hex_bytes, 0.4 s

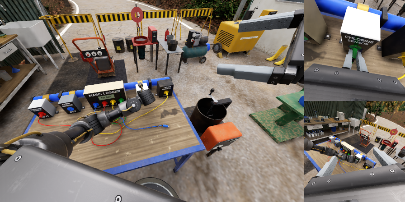R 168 89 227, -72 28 64, 52 -39 76, 110. L -58 575 546, -15 73 67, 97 0 22, 13. Base. Head 16 48. Camera 636, 0 74 67, 100 0 0

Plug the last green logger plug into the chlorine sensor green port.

8008008008008008000008537FD850800800800FEF800800800800800
